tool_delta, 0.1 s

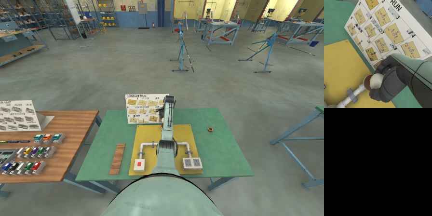R 18 767 614, 12 94 -31, -34 33 88, 48, tips 19 20 149, 30 86 150, 8 90 150, -13 52 67. Base. Head 0 45. Camera 891, 0 71 71, 100 0 0

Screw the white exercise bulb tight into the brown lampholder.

R500498501500513536485t501512498i499495499m500492498r500500500 B500500500
